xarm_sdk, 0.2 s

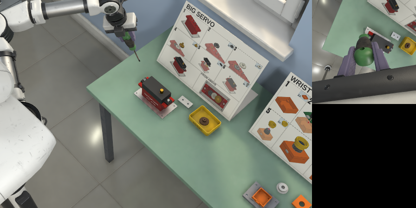R 772 84 296, 29 -9 -95, 59 -77 25, 31. Camera 7 -647 1494, 43 33 -84, 66 -75 5
arm.set_servo_cartesian([772.0, 84.3, 296.3, 165.0, -10.0, 40.1])
arm.set_gripper_position(241)

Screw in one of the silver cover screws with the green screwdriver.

arm.set_servo_cartesian([782.3, 58.8, 300.6, 169.4, -2.1, 64.4])
arm.set_gripper_position(167)
